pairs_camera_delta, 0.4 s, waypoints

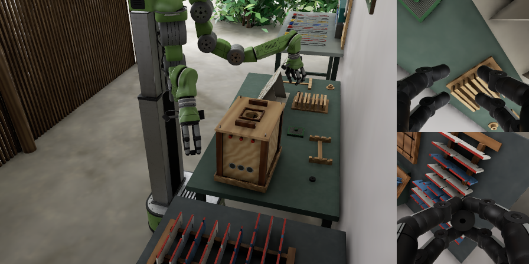R -19 64 1182, 12 99 -4, -11 5 99, 0, tips 19 -7 146, 18 8 146, -18 7 146, -18 -7 146. L 553 -292 1967, 23 77 59, -49 -43 75, 30, tips 18 23 146, 18 -23 146, -18 -23 146, -18 23 147. Base. Camera 1085, -4 -84 -54

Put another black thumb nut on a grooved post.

R: position x=+0 y=+0 z=+0 rotation rx=+0.0 ry=+0.0 rz=+0.0 grip=+1 thumb thumb_x=+0 thumb_y=+2 thumb_z=-1 index index_x=+0 index_y=-4 index_z=-2 middle middle_x=+0 middle_y=-4 middle_z=-2 ring ring_x=+0 ring_y=+5 ring_z=-2 | L: position x=-17 y=+100 z=-24 rotation rx=+2.6 ry=+22.4 rz=+20.0 grip=+1 thumb thumb_x=+0 thumb_y=+0 thumb_z=+0 index index_x=+0 index_y=+0 index_z=+0 middle middle_x=+0 middle_y=+0 middle_z=+0 ring ring_x=+0 ring_y=+0 ring_z=-1
